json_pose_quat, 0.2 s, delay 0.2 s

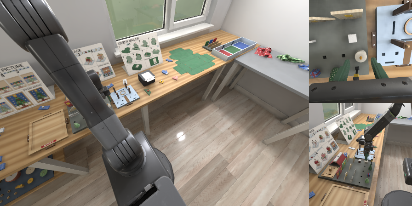R 491 -8 76, 0 0 -100, 1 -100 0, 52. Base. Camera -106 -40 706, 51 -33 -80, -54 -84 0
{"arm": {"position": [0.491, -0.008, 0.076], "rotation": [0.000, 1.000, 0.003, -0.001], "gripper": 0.052}, "base": [0.000, 0.000, 0.000]}

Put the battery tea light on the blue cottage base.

{"arm": {"position": [0.491, -0.009, 0.056], "rotation": [0.000, 1.000, 0.003, 0.000]}}
